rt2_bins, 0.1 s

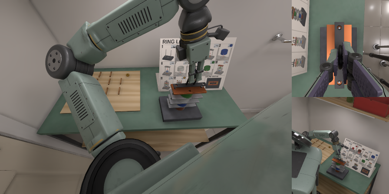R 398 -329 239, -17 -33 -93, -92 39 3, 6. Base. Head -27 52. Camera 223 -34 482, 55 -28 -79, -45 -89 0

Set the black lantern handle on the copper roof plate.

0 128 128 127 128 128 128 254 128 128 128 128 128
